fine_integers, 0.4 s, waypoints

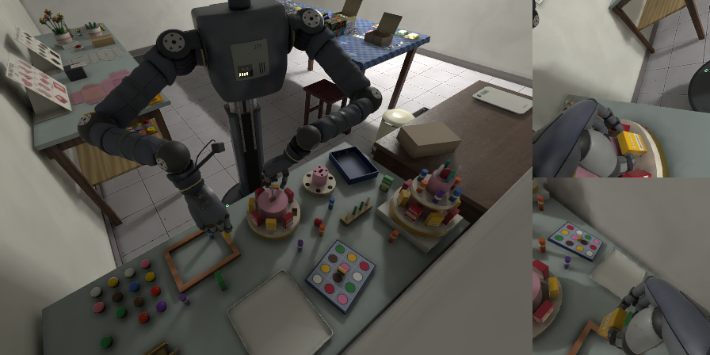R 547 -244 182, -10 6 -99, 95 30 -8, 15, tips 15 25 124, 15 67 125, 7 44 63, -10 41 57, -22 41 51. L 396 -37 92, 17 -8 -98, 45 89 0, 22, tips 14 -21 124, 15 -72 125, 7 -45 63, -10 -43 56, -22 -41 51. Base. Camera 936 -235 740, -66 21 -73, 35 94 -5
54700,-24411,18244,-17863,-24387,99,1525,1540,2510,12398,1510,6662,12492,664,4407,6344,-974,4150,5676,-2154,4078,5137,39631,-3666,9151,6860,28800,-598,2207,1429,-2128,12432,1498,-7206,12512,675,-4462,6263,-995,-4299,5605,-2165,-4137,5130,0,0,0

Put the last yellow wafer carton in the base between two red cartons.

56187,-15829,21355,-20246,-22130,792,73,1633,3753,12120,1722,5532,12160,664,4508,6288,-1073,4244,5597,-2114,4081,5121,39462,302,12306,5984,29400,-412,4033,1500,-641,12433,1507,-8700,12515,676,-4330,7248,-985,-4032,6174,-2167,-3977,5594,0,0,2
